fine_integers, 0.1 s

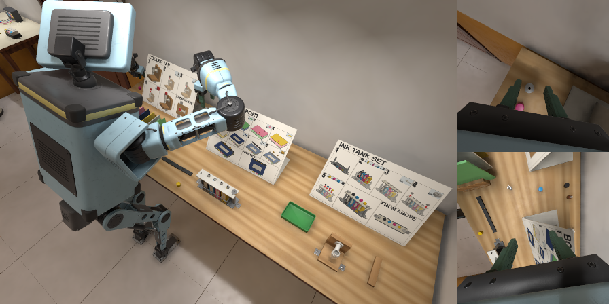R 491 -194 291, 0 0 -100, 100 1 0, 65. L 652 515 61, 43 10 -90, 26 -97 1, 46. Base. Camera -213 -808 1037, 52 36 -77, 57 -82 -1
49064,-19354,29132,22138,22281,-65,6498,65236,51458,6134,-29908,-3921,-6923,4635,0,0,0

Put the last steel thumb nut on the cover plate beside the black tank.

49061,-19350,29129,22144,22284,-78,6498,65193,51487,5742,-29910,-3914,-6920,4635,4,-3,0
